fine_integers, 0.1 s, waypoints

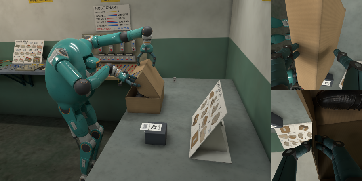R 522 -138 205, 88 -2 -47, 5 100 6, 0, tips 0 -13 144, 12 1 145, -12 3 145. L 542 44 297, -7 -1 -100, 100 2 -7, 90, tips 0 53 146, 12 -54 147, -12 -53 146. Base. Camera 846 -1531 735, -23 90 -37, 97 22 -6
52219,-13767,20465,830,20591,277,0,0,-1283,14400,1152,115,14456,-1151,256,14458,54208,4423,29670,-21651,-22199,868,8967,0,5323,14574,1152,-5362,14671,-1151,-5345,14649,0,0,0

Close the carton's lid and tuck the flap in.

52100,-13728,20467,828,20624,239,0,0,411,13581,1151,-1017,13854,-1152,-862,13914,54685,4322,29046,-21887,-22233,566,8812,0,5269,14563,1152,-4950,14753,-1152,-5357,14663,-17,-29,-1
